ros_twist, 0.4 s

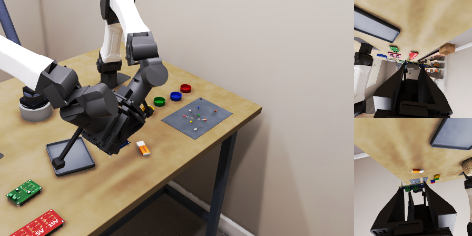R 392 -91 957, 11 70 -71, -99 15 -1, 49. L 391 -54 968, -9 -79 -61, 99 -12 0, 41. Camera 912 -683 1600, -40 72 -57, 85 52 7

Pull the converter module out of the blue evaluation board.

right_twist: {linear: {x: 0.002, y: -0.002, z: -0.001}, angular: {x: -0.01, y: -0.01, z: -0.01}}
right_gripper: {position: 0.039}
left_twist: {linear: {x: -0.004, y: -0.003, z: -0.001}, angular: {x: 0.01, y: 0.00, z: -0.01}}
left_gripper: {position: 0.014}
